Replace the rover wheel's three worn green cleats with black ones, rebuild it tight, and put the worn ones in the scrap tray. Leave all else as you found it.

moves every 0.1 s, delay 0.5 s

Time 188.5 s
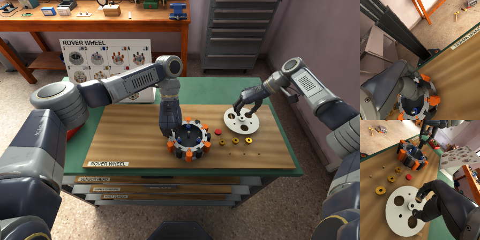C552 R571637371499600500400499501038t515520625i524573625m506573625r490540566l479539559e600578298 L488629341502599510501490599009t515471624i515439625m507455562r490457556l478459551e431570318 E500552

L499505499
L499504499
L499504499
L499505499
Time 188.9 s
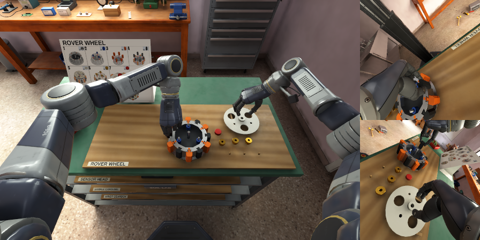C552 R571637371499600500400499501038t515520625i524573625m506573625r490540566l479539559e600578298 L488630343502600503501497600009t515471624i515438625m507455562r490457556l478459551e436571318 E500552

L499505499
L499505499
L499505499
L499505499
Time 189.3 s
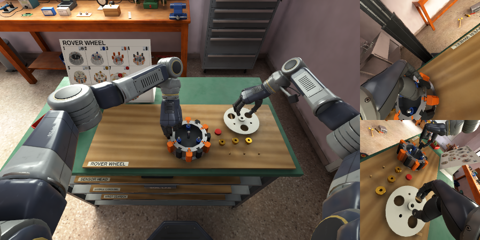C552 R571637371499600500400499501038t515520625i524573625m506573625r490540566l479539559e600578298 L488633343502600500501500600009t515471624i515438625m507455562r490457556l478459551e438572318 E500552

L498505499
L498505499
L499505499
L499505499
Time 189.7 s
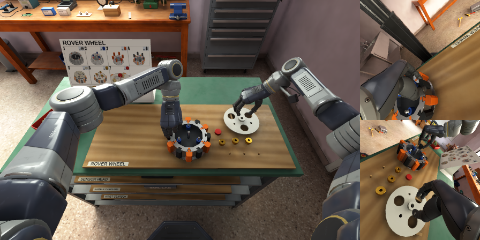C552 R571637371499600500400499501038t515520625i524573625m506573625r490540566l479539559e600578298 L488635343502600500501500600009t515471624i515438625m507455562r490457556l478459551e438574318 E500552

L499505499
L499505499e504499501
L499505499
hold
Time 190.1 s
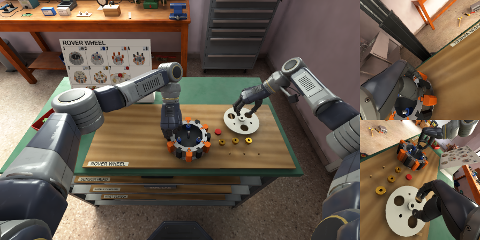C552 R571637371499600500400499501038t515520625i524573625m506573625r490540566l479539559e600578298 L488637343502600500501500600009t515471624i515438625m507455562r490457556l478459551e438575318 E500552

L499501499
hold
hold
L499499499t502484495i503516494
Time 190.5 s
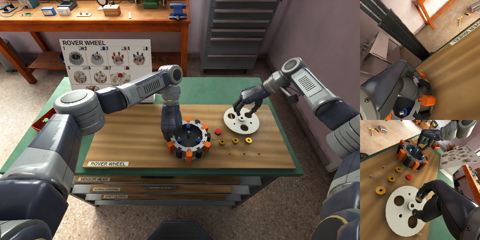C552 R571637371499600500400499501038t515520625i524573625m506573625r490540566l479539559e600578298 L488640343502600500501500600009t515471624i515438625m507455562r490457556l478459551e439575318 E500552

L499498499t501494498i501506498
Lt500501500i500499500
Lt500502500i500498500
Lt500503500i500498500
Lt500504500i500497500
hold
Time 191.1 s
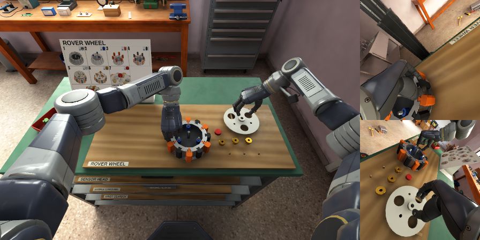C552 R571637371499600500400499501038t515520625i524573625m506573625r490540566l479539559e600578298 L488641343502600500501500600009t515471624i516438625m507455562r490457556l478459551e439576318 E500552

Lt500501500i499497500m500500501
Li500498500r500501501l500500501
R499501498 L499497499
R499507499 L499490499r500500501
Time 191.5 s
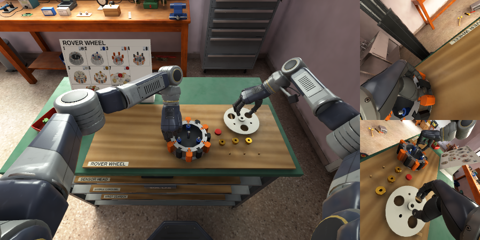C552 R571637371499600500400499501038t515520625i524573625m506573625r490540566l479539559e600578298 L488640343502600500501500600013t514473624i515435626m507455562r490457556l478459551e439575318 E500552

R500513499500500499500 L499479499m500501503r500500502l500500501
R499517499 L498466499500499499500m500501506r500500504l500500503
R499518499 L493462499500492500500m500500506r500501503l501502505e486485501
R499513499 L482471499500477500500m500500506r500503504l501501503e466490495
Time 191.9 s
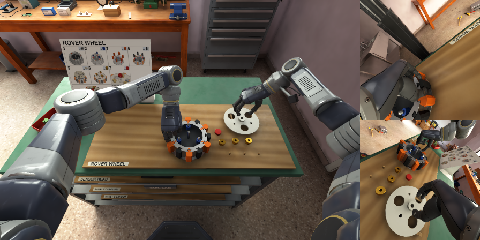C552 R571637371499600500400499501038t515520625i524573625m506573625r490540566l479539559e600578298 L488640343502600500501500600016t515475624i515432626m507455563r490458556l478459551e439575318 E500552

R499508498t500506500i500496501m500496501 L471483498499464500500m500500502r500502504e450501487
R498504498 L465490499499457500500m500500502l501501503e442507478
Ri500495500m500495500 L464494499500454500500m499500502e441511470
R499501498t500506500i500493500m500494500 L464495499500453500500m499501503r500500502e443512463
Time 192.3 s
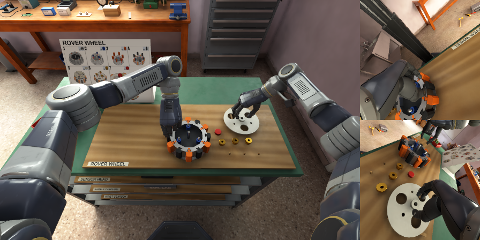C552 R571644371499600500400499501038t515520625i524573625m506573625r490540566l479539559e598580299 L488629343502600500499500600016t515475624i515431626m507456567r490458559l478459554e437572318 E500552

Rt500506500i500493500m500494500 L465494499499453500500m500500502l500500502e448509459
Rt500506500i500494500m500495500 L465494499499453500500m500500502r500500502l500500501e453506455
Rt500503499i500498499m500499499 L465494499500453500500r500499501e459504453
Rt501510497i499495498m500496498r500500499l500500499 L465494499500453500500e465504451
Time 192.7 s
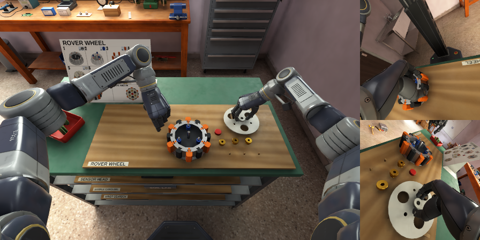C552 R571647371500600500400500501031t515523625i524570626m506570626r490540566l479539559e597582299 L476622344501600501446500584016t515475624i515431626m507456571r490460564l479461557e417571313 E500552

Rt501519494i498491497m500492496r500500497l500500497 L465494499500453500500e471501452
Rt502526491i498488496m500489495 L465494499500453499500e476497453
Rt502525492r500500497 L465494499500453499500e480493454
R499501499r500500497l501501498 L465494499499454500500e485489461
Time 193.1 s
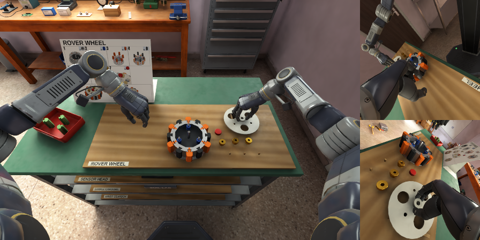C552 R572647371500600500400500501024t515525625i524564626m506565626r490540566l479539559e597582300 L460620344500600501404500527016t515475624i515431626m506457574r490460566l479461559e393575295 E500552

Rt502523493m499489496l501501498 L466494500499455500500e489486468
Rr500500497l501501498 L469495500500457500500e492487474
Rr500501497l500500498 L474496499500464500500e495488483
L483497499500476500500e498492493
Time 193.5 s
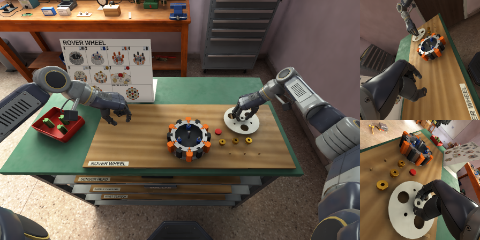C552 R572647371500600500400500501021t515527624i524563625m506564625r490540563l479539557e597582300 L444617344500600501410500457016t515475624i515431626m506457574r490460566l479461559e379575273 E500552

Rm500490496r500501497l500500498 L491498500500486500500e499496498
L496499500500494500500
L498499499500498500500
Rr500501499l500501499
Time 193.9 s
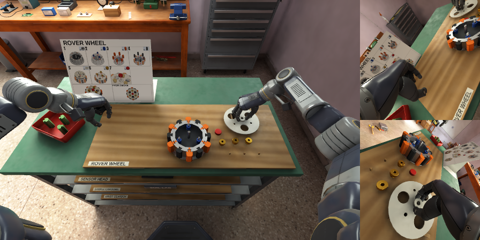C552 R572647371500600500400500501021t515527624i524563625m506563625r490540560l479540554e597582300 L430615344500600500456500410016t515475624i515431626m506457574r490460566l479461559e374570258 E500552

hold
hold
Rr499501499
hold
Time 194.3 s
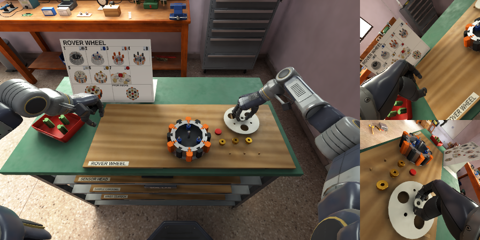C552 R572647371500600500400500501021t516527624i524563625m506563625r490541557l479540552e597582300 L426614344500600500473500404016t515475624i515431626m506457574r490460566l479461559e373567255 E500552

L501500500
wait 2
R499494499
R498486498
R494477496500500500500e509489497
R487472492500501500500t500520494i499491497m500491496r500501500l500500499
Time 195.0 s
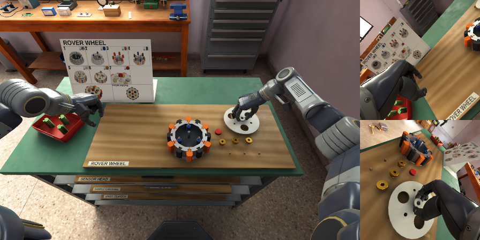C552 R572647371500600500400500501021t516527624i524563625m506563625r490542556l478542551e597582300 L426614344500600500473500404016t515475624i515431626m506457574r490460566l479461559e373567255 E500552

R473473486500502500500t501522493i498490497m500490496 L500499498
R461477481500502500500t501523493i498489497m499489496
R456480480500503501500e509499491
R455481480500503501500e506498494
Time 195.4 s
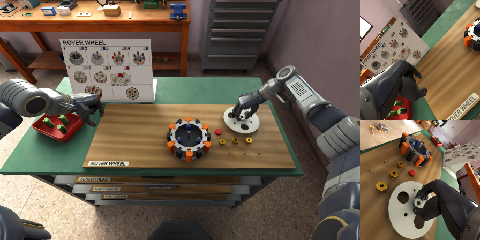C552 R571645371500600500400500501021t515527624i524563625m506564625r489542556l478542551e598581299 L426614344500600500473500404016t515475624i515431626m506457574r490460566l479461559e373567255 E500552

R454483479500503500500e503497498
R454486478e500497501
R454491478500501501500e497498504
R453494478e493499508
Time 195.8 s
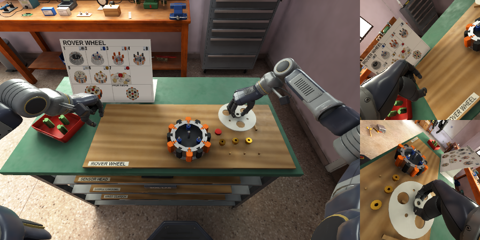C552 R560634366500600500400500503021t514528624i524563625m506564625r490543556l478542551e604579295 L426614344500600500473500404016t515475624i515431626m506457574r490460566l479461559e373567255 E500552

R452497478e489501511
R453498478e487500513
R458499480e486500513
R466500483e488499511
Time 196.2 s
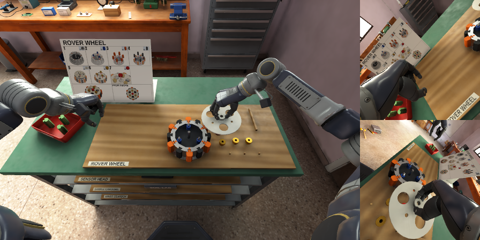C552 R540627357501600500400501507021t514528624i524563626m506564626r490543556l478542551e606577293 L426614344500600500473500404016t515475624i515431626m506457574r490460566l479461559e373567255 E500552

R479503489
R493506495
R499505498t503523493m500488495
hold
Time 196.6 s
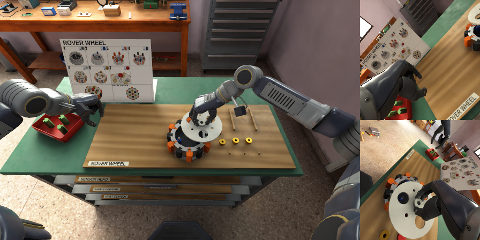C552 R519626348500600500400500508021t514528624i524563626m506564626r490543556l478542551e602577297 L426614344500600500473500404016t515475624i515431626m506457574r490460566l479461559e373567255 E500552

hold
R501499499
hold
hold
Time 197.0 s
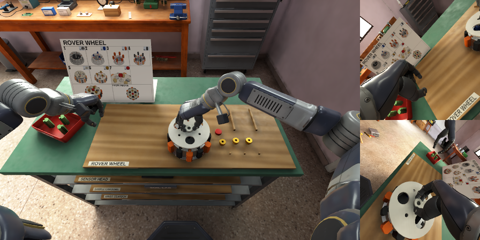C552 R509628343500600500400500508021t514528624i524563626m506564626r490543556l478542551e599577301 L426615344500600500473500404016t515475624i515431626m506457574r490460566l479461559e373567255 E500552

hold
hold
R501499499
R502499499
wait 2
Rt504522493i498488496
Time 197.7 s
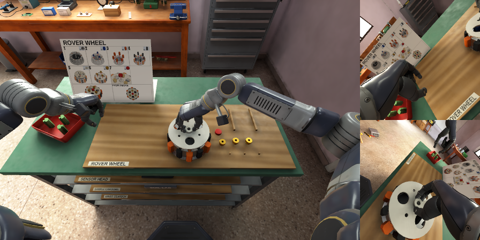C552 R508629343500600500400500508021t514528624i524563626m506564626r490543556l478542551e598578300 L426615344500600500473500404016t515475624i515431626m506457574r490460566l479461559e373567255 E500552

hold
R501499499501502500500
R501500498501505501500
R501502498501505501500
R501503498
